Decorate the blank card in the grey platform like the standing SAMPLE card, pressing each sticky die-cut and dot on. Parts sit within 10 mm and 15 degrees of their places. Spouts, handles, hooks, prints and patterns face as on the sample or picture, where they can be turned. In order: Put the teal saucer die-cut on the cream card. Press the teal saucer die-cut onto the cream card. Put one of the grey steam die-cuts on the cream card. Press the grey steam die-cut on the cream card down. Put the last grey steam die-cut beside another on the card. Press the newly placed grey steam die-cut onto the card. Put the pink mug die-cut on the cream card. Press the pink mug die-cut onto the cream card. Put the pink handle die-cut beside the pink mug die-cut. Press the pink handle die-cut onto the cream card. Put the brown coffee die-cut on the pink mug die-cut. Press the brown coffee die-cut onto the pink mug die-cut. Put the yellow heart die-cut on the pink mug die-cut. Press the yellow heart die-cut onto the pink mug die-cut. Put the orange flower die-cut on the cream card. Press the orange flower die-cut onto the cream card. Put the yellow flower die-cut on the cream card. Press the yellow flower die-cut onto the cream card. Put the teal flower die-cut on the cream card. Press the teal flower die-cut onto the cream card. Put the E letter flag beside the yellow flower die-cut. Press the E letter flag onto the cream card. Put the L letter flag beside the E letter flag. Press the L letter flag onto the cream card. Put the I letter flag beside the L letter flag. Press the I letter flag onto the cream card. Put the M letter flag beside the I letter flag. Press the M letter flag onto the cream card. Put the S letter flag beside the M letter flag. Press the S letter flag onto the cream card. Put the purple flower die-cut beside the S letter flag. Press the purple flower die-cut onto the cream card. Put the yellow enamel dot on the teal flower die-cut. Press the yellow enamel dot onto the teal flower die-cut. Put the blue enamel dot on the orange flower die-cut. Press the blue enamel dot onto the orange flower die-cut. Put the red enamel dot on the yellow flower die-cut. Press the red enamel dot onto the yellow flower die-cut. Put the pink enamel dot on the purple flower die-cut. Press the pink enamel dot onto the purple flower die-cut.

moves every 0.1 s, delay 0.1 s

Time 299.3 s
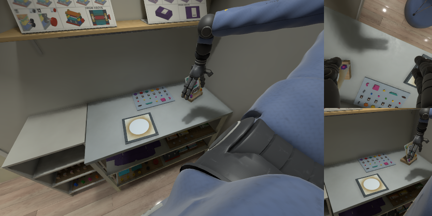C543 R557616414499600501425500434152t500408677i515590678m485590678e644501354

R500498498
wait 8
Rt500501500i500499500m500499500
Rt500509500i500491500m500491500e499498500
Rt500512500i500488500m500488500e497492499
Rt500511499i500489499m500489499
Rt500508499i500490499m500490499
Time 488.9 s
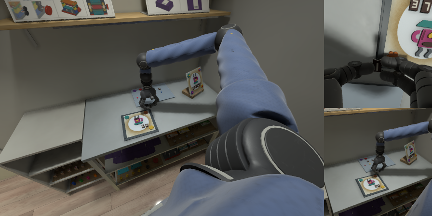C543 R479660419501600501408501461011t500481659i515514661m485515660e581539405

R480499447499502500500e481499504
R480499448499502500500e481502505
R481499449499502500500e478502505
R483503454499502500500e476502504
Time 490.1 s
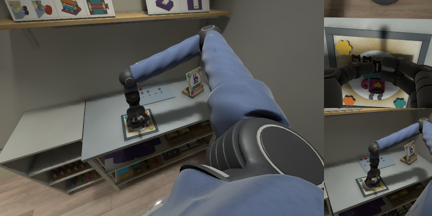C543 R464665380500600500406500466011t500481659i515514661m485515660e560541409

R501506499
R501508499
R500507499
R500505499
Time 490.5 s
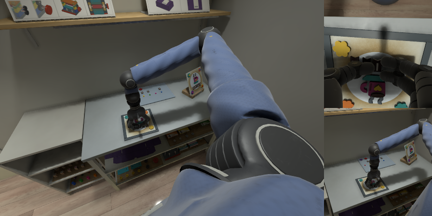C543 R465668380500600500406500466011t500481659i515514661m485515660e560542409

R500502499i500499499m500499499
Rt500501500i500499500m500499500
Rt500499500i500501500m500501500
R500500499t500497500i500502500m500502500
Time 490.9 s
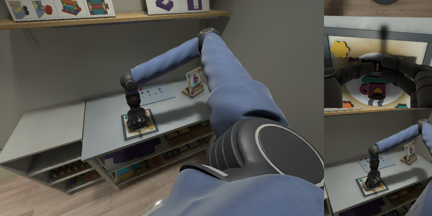C543 R465669380500600500406500466011t500482659i515515661m485515661e560543409

Rt500496501i500503500m500503500
Ri500503500m500503500
Rt500497501
Rt500497501
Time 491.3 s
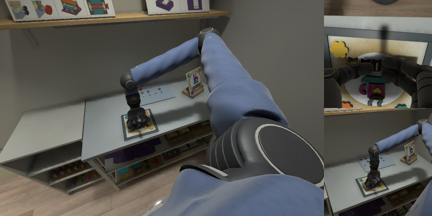C543 R465669380500600500406500466016t500480658i515518661m485518661e560543409

hold
Rt500497502
hold
Rt500497502
Rt500497502
hold
R500495499
R499491498t500497502
R493492496499500503500t500501501i500501500
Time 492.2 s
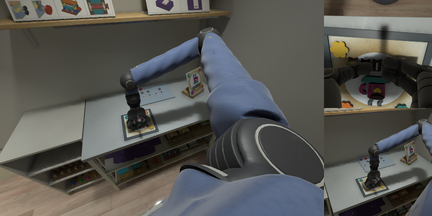C543 R465669380500600500406500466019t500477660i515518661m485518661e560543409

R488497494498500505500t500503499e504501499
R491502496t500504498i500500499e502504500
R496504498e503505501
R499505498e503506501
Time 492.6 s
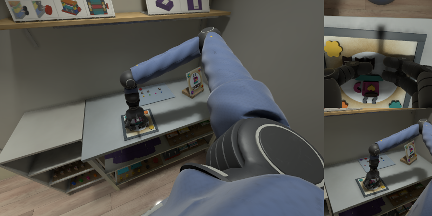C543 R461668379496600498406496466018t500478659i515519661m485518661e560543409

R500505499e501504500
hold
R500502499
Rt500499502
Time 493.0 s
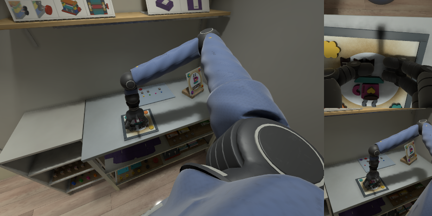C543 R461669379496600498406496466015t500481657i515518660m485518661e560543409

hold
R499500499t500498503
R500492501
R502483505t500495503i500503500m500503499
R505477514t500497501
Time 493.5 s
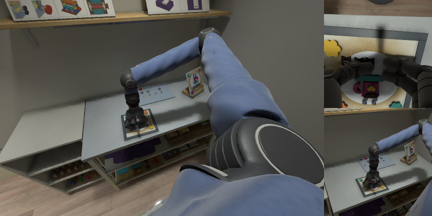C543 R461667380496600498406496466017t500479659i515518660m485518661e561543409

R509477525t500499499i500502500
R512484537m500501500e523492496
R514491545500499499500
R514495548
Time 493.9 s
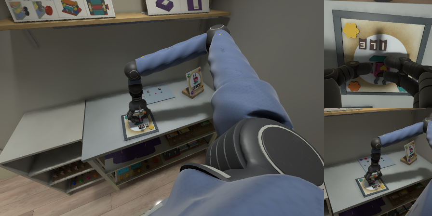C543 R465661393496600498406495466021t500478659i515521660m485521660e569540408

R516499549
R516498549e514500496
R516498549501499499500
R515497549
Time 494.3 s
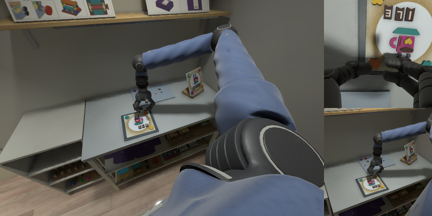C543 R472660415497600498406496465021t500478659i515521660m485521660e576539406

R515498549
R515499549e502500500
R516499550502500499500e497499501
R515498549502499499500e496500501
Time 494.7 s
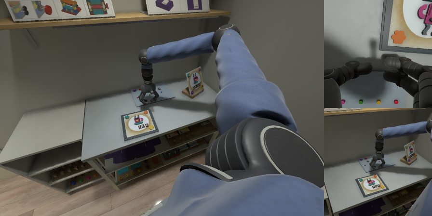C543 R479660437497600498407497464021t500478659i515521660m485521660e579540405

R515499549e492502502
R515498550e489503503
R515498549e485503504
R515498549502499499500e482502504
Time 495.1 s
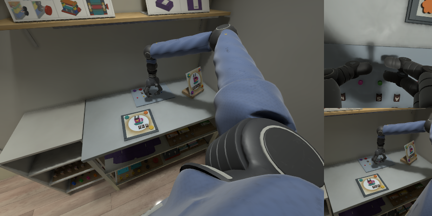C543 R486660460498600498407498463021t500478659i515521660m485521660e576539406

R515498549e477503505
R515498548e475504505
R515499547502500499500
R513503542
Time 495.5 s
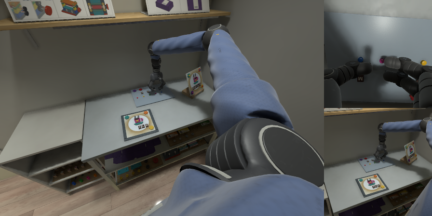C543 R493660482499600498407498462021t500478659i515521660m485521660e568539407

R511506535
R507510525
R504512514
R501508505
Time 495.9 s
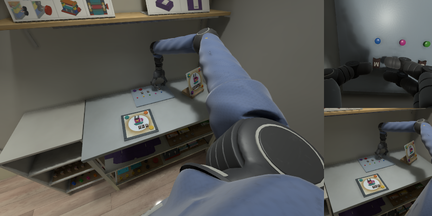C543 R497664496500600499407499462021t500478659i515521660m485521660e558543409

hold
hold
hold
hold
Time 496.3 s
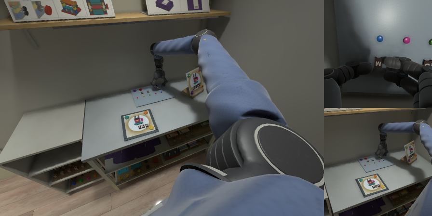C543 R497666497500600500407500462021t500478659i515521660m485521660e556545409

hold
hold
R499498498
hold
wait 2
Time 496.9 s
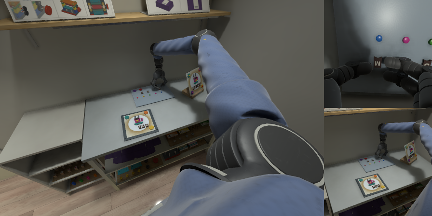C543 R497666497500600500407500462021t500478659i515521660m485521660e556545409

R500503498500499500500
R499507498
R499509498
R500507498
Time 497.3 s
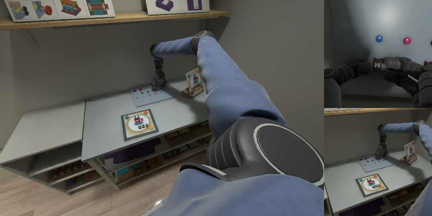C543 R497668497500600500408500461021t500478659i515521660m485521660e555546409

R501505498
R500502498
R500500498
hold
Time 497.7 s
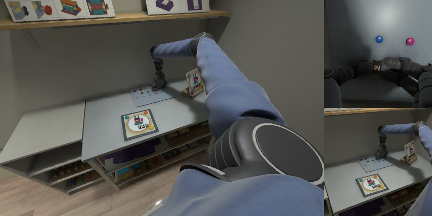C543 R497671497500600500408500462021t500478659i515521660m485521660e555548409

Rt500504500i500496500m500496500
Rt500505500i500495500m500495500
Ri500495500
Rt500499500i500495500m500495500
Ri500500499m500495500
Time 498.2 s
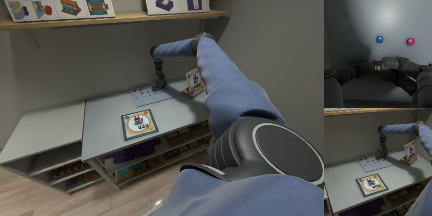C543 R497671497500600500408500462014t500481659i515517660m485517660e555548409

Rt500501499i500499499m500500499
Rt500504498i500498499m500500499
hold
Rm500499500
Ri500497499
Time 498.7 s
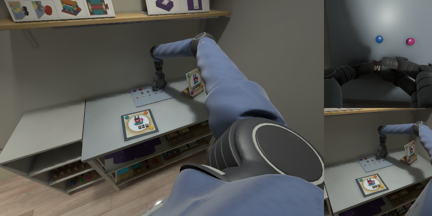C543 R497671497500600500408500462012t500481658i515516660m485516660e555548409

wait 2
R500497498
Rm500498500
Rm500498499
Rt500503499i500497499
R500497499t500504499i500496499m500498499
Rm500497499
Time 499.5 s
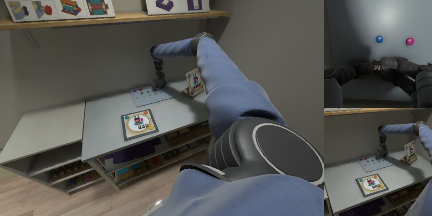C543 R497671497500600500408500462011t500481658i515515660m485515660e555548409

Rt500505498i500495498
R500497498500499500500t500506497m500496498
R500496498500498500500i500494497
R500496498500496500500
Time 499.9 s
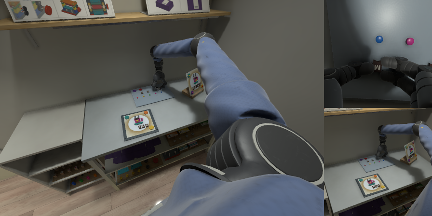C543 R497671497500600500408500461011t500482659i515515660m485515660e555548409

R500496498501495500500t500507497i500493497m500495498
R500496498501494500500
R500496498500493500500
R500496498500495500500
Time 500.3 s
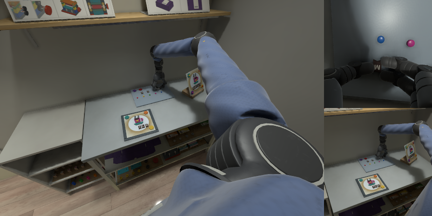C543 R497670497500600500411500455011t500482660i515514660m485514660e556547409

R500496499
hold
hold
hold
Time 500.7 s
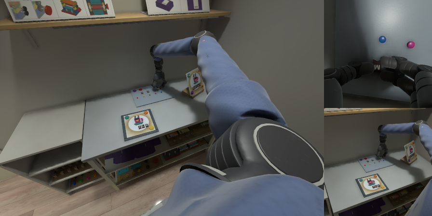C543 R497669497500600500413500451010t500481660i515514660m485514660e556546409

hold
R500497498
hold
R501497498
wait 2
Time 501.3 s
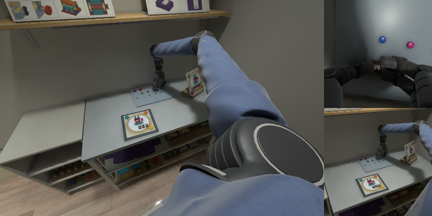C543 R497669497500600500413500451010t500481660i515514660m485514660e556546409

hold
R499489495t500506496i500495497m500497499e495495500
R497481490t500505497m500498500e500489499
R494477480i500496498e507491499
R491481469500501499500t500504498m500499500e514494498
